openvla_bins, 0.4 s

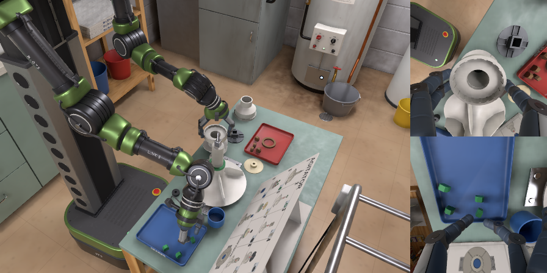R -45 304 1004, 0 70 71, 47 -63 62, 60, tips 0 -18 145, 12 103 128, -12 15 147. L 42 -14 1255, 0 70 71, 100 1 -1, 87, tips 0 52 145, 12 -53 147, -12 -52 147. Base. Camera 1722, 0 -70 -71

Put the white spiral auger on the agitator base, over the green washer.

128 138 138 128 128 128 120 128 128 128 128 128 128 128 128 128 128 128 128 128 128 128 145 128 130 128 128 126 127 128 127 128 128 128 128
